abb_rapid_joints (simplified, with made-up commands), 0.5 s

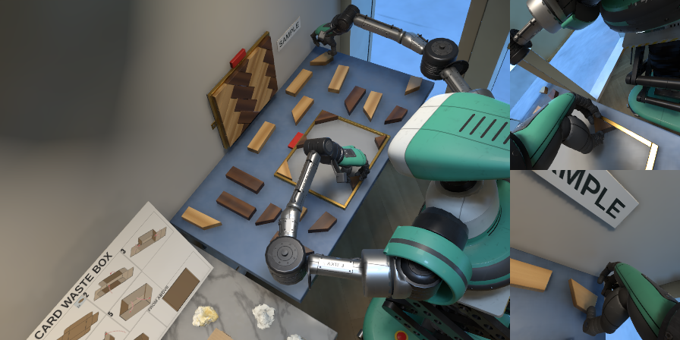R joints 114 48 -95 44 83 -56 17, 746 -488 852, 1 0 -100, 95 -31 1, 29, tips 16 17 107, 16 78 107, 6 44 74, -9 40 66, -21 39 60. L joints 107 31 -86 109 119 -69 -52, 389 -45 833, 0 0 -100, 57 82 0, 21, tips 14 -29 124, 24 -67 126, 6 -63 125, -10 -43 56, -22 -42 51. Torso joints 113. Base. Camera 62 665 1990, 43 -41 -81, -81 -57 -14
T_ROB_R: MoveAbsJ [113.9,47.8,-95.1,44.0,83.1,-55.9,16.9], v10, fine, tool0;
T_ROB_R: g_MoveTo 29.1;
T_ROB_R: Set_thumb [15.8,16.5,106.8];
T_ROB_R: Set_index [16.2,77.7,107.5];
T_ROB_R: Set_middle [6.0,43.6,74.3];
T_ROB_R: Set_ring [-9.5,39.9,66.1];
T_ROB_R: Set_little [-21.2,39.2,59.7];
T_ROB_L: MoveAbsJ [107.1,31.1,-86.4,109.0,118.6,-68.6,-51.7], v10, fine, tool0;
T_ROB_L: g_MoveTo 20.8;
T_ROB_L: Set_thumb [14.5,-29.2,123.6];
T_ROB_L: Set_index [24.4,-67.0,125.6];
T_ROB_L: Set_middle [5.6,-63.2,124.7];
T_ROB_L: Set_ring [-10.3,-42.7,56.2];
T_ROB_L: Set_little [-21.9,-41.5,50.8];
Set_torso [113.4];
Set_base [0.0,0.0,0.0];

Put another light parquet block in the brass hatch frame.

T_ROB_R: MoveAbsJ [112.5,47.8,-95.0,44.0,83.0,-54.9,17.1], v30, fine, tool0;
T_ROB_R: g_MoveTo 29.5;
T_ROB_R: Set_thumb [15.6,15.7,107.0];
T_ROB_R: Set_index [16.0,78.2,107.9];
T_ROB_R: Set_middle [6.0,43.6,74.5];
T_ROB_R: Set_ring [-9.5,40.0,66.5];
T_ROB_R: Set_little [-21.0,39.3,60.1];
T_ROB_L: MoveAbsJ [107.1,31.2,-86.5,109.1,118.6,-68.5,-51.7], v10, fine, tool0;
T_ROB_L: g_MoveTo 5.3;
T_ROB_L: Set_thumb [14.4,-36.2,122.4];
T_ROB_L: Set_index [22.2,-59.1,123.6];
T_ROB_L: Set_middle [6.6,-63.2,124.7];
T_ROB_L: Set_ring [-10.6,-42.2,55.8];
T_ROB_L: Set_little [-21.5,-41.5,50.7];
Set_base [0.0,-0.1,0.0];
